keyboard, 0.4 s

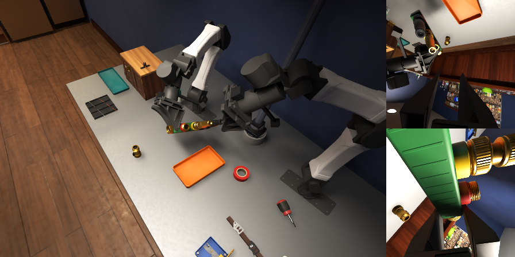R -65 635 561, -19 48 -86, 48 -71 -51, 36. L 100 507 466, -72 67 18, -17 8 -98, 38. Camera 807, 0 75 66, 100 0 0

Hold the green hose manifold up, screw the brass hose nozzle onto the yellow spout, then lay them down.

R> a28 f31 w36 i14 e21 l14 x10 L> d18 f37 s32 k1 q1 l5
